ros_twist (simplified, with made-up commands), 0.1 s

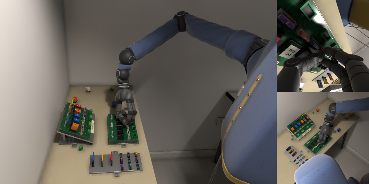R 637 -152 50, -31 48 -82, -90 14 42, 0, tips 0 -8 175, 15 11 178, -15 5 176. Base. Camera 312 745 748, 25 -84 -47, -94 -32 7

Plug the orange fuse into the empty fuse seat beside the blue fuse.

twist: {linear: {x: -0.002, y: -0.003, z: 0.036}, angular: {x: 0.00, y: 0.00, z: 0.00}}
gripper: {position: 0.000}
thumb: {thumb_x: 0.000, thumb_y: 0.000, thumb_z: 0.000}
index: {index_x: 0.000, index_y: 0.011, index_z: 0.000}
middle: {middle_x: 0.000, middle_y: 0.000, middle_z: 0.000}
cmd_vel: {linear: {x: 0.000, y: 0.000}, angular: {z: 0.00}}
